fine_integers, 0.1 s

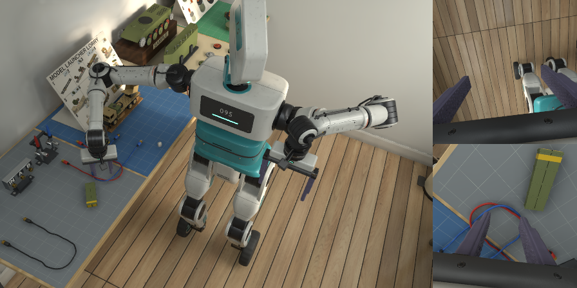R 355 -421 853, -16 -13 -98, 65 -76 0, 52. L 340 281 1183, 0 0 -100, 0 -100 0, 128. Base. Camera 1148 332 2191, -64 -23 -74, -42 90 9
35495,-42077,85279,28687,10494,-2996,5213,33987,28130,118343,31415,13,-11,12800,0,0,0

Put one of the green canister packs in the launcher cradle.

35449,-42076,85306,28684,10492,-2973,5213,33909,28131,118368,31415,12,8,12800,4206,0,4
